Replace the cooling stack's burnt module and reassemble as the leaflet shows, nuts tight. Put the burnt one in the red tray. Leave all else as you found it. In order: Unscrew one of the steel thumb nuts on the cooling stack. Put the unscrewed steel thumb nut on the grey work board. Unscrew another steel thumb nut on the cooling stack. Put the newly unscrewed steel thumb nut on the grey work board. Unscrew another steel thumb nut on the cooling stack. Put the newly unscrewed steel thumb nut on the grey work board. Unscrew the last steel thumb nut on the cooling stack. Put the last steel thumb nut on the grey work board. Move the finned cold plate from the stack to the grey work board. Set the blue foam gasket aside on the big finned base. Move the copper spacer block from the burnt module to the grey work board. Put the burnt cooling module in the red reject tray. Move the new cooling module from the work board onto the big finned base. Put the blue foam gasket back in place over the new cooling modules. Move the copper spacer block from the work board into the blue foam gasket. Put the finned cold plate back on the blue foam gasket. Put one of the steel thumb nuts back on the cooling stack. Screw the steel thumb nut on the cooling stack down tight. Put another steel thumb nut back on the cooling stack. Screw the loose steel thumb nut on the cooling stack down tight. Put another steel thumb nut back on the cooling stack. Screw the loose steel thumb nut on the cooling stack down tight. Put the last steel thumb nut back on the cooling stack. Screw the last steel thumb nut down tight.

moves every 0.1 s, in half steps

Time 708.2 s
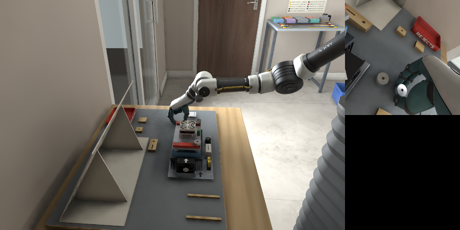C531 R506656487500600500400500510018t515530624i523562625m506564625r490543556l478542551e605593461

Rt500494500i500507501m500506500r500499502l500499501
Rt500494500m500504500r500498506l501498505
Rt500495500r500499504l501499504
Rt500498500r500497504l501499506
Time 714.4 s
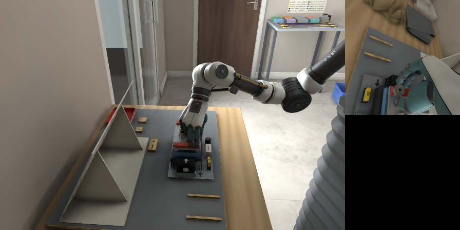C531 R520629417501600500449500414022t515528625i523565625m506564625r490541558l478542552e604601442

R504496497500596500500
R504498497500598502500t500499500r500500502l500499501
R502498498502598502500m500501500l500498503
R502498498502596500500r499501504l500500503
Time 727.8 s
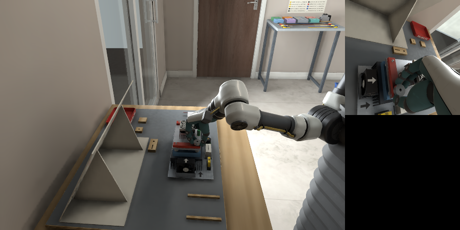C531 R520629417500600500423500564018t514530625i524562626m506562626r490540566l478539559e615606403

R502498500500468500500t502511496i499496498m500498498r500500498l501500498
R502498498500424500500t502517495i499493497m500496497r500500497
R502496500498396500500i499493498l501500497
R502496500498390500500t500514496r500500497
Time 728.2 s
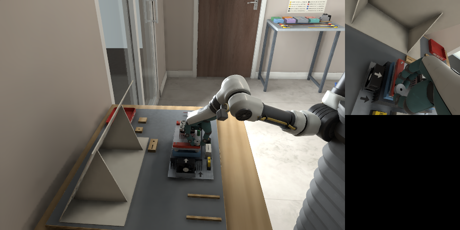C531 R520629417501600500403501524015t516532624i524561625m506562624r490540563l479539557e618609412

R500496500498390502500m500495498r500500497l501500498
R500496498498388502500l500500498
R500496498498388500500r500500497l500500498
R500496498500386500500
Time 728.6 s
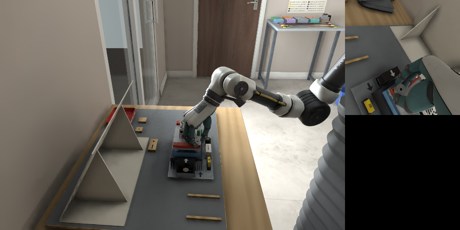C531 R520629417500600501415501447015t516532624i524562625m506562624r490540560l479539555e614607434

R499496496498386500500r500501497l500501498
R499496496498384500500
R499494496498406500500
R501494496498448498500t499513496m500496499r500501499l500501498
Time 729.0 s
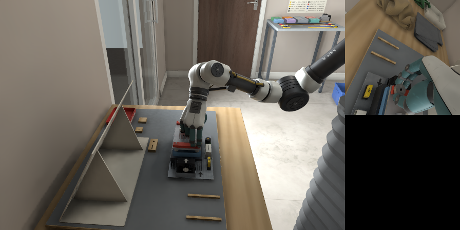C531 R520629417500600501476501403015t516532624i524561625m506562624r490541558l478540553e600598441

hold
hold
Rt499511497i499495498m500497499r500501499
R502496498500510500500t500504499i500498499m500499499
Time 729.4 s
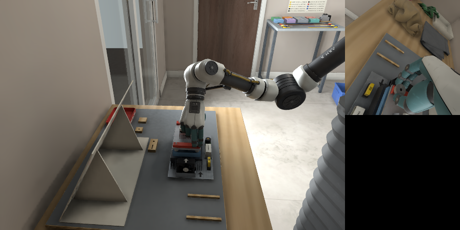C531 R520629417500600500483500401015t515532624i524561625m506562625r490542557l478541551e598597440

R502496498500542500500t501499500i500501500m500501500r500499500l500500501
R502496498500576500500t501497500i500503500m500503500r500499501
R502496498500594502500m500503500
R502498498500598502500i500502500m500501500
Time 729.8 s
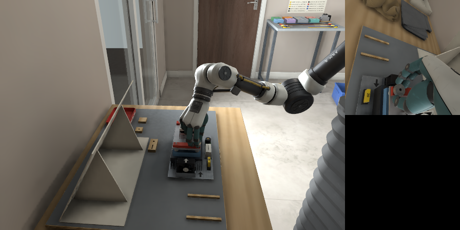C531 R520629417500600500442500419021t516528624i524564625m506564625r490541557l478541552e607603441

R502498498500596500500
R502496498500596500500i500502500r500500502l500500501
R502498498502598500500t499499500m500501500l500500503
R502498498502598500500r499501504l501498505
